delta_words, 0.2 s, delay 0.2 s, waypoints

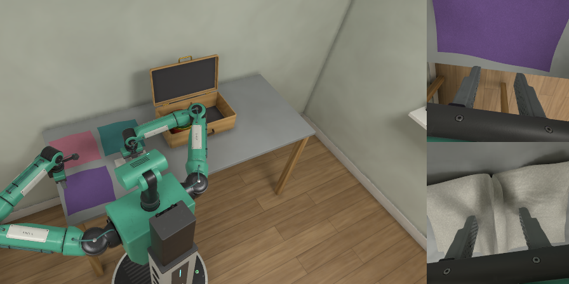R -299 1472 1116, 0 100 1, 86 0 50, 54. L -589 1375 886, 0 100 0, 44 0 -90, 44. Base. Camera 2293, 8 75 66, 99 -11 0

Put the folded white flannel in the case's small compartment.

R down 2 away 1 tipaway 0 close 20 L right 1 tipaway 0 B500500500
